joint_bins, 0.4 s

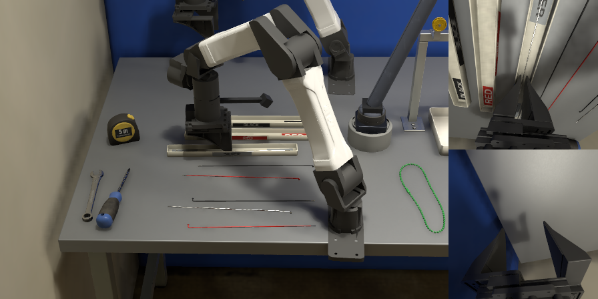R joints 0 26 73 83 89 1, 397 -294 121, -2 2 -100, 0 100 2, 75. L joints 36 27 95 58 89 41, 321 73 15, -1 0 -100, -9 100 0, 9. Camera 146 1461 1015, 11 -81 -58, -99 -11 -3

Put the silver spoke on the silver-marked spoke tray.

128 128 128 128 128 128 255 128 128 125 134 128 128 24
